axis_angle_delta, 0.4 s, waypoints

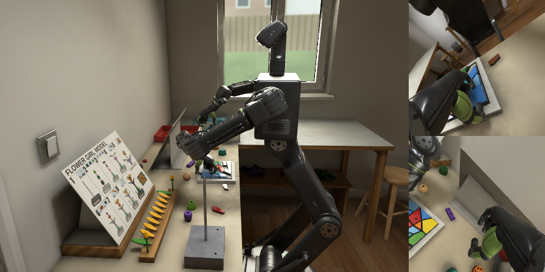R 396 -299 966, 1 0 -100, 95 32 1, 21, tips 16 21 107, 17 72 108, 6 43 74, -10 40 66, -22 39 60. L 340 -28 797, -1 0 -100, 97 24 0, 23, tips 17 -20 107, 17 -72 107, 7 -45 63, -10 -42 56, -22 -41 51. Base. Camera 33 1257 1438, 22 -92 -31, -97 -23 -2

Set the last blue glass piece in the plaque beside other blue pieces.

right position: 0.0 0.0 0.0; gripper: 2.2; thumb: 0.0 0.0 0.0; index: 0.0 0.0 0.0; middle: 0.0 0.0 -0.1; ring: 0.0 0.0 0.0; little: 0.1 0.0 -0.1
left position: 0.0 0.0 -0.1; rotation: 0.11 -0.96 0.27 0.1; gripper: 3.0; thumb: -0.2 0.4 0.0; index: -0.1 -0.5 0.0; middle: 0.0 0.0 0.0; ring: 0.0 0.0 0.0; little: 0.0 0.0 0.0
base: 0.0 0.0 0.0
